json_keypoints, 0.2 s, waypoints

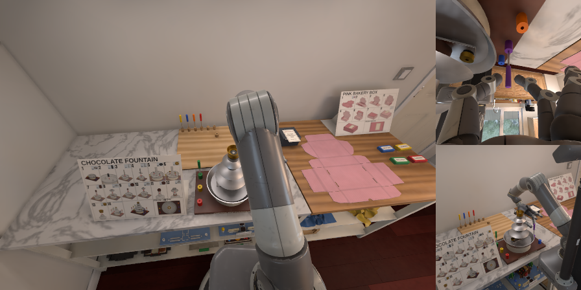R 496 -24 153, -58 -29 -76, 42 -91 3, 25, tips 0 -25 176, 30 115 165, 0 23 178, -30 115 165. Base. Camera 21 160 782, 70 3 -71, 4 -100 0
{"arm": {"points": [565.1, 11.2, 244.1, 486.1, -3.3, 152.2, 505.0, -43.9, 153.3], "thumb": [0.0, -24.8, 175.5], "index": [30.3, 115.1, 164.9], "middle": [0.0, 23.2, 178.2], "ring": [-30.3, 115.5, 164.7]}, "base": [0.0, 0.0, 0.000]}

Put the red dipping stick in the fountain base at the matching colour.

{"arm": {"points": [589.8, 25.9, 266.8, 510.9, 12.1, 174.5, 531.2, -28.8, 174.6], "thumb": [0.0, -25.3, 175.5], "index": [30.3, 124.1, 157.9], "middle": [0.0, 23.8, 178.1], "ring": [-30.3, 124.5, 157.7]}}
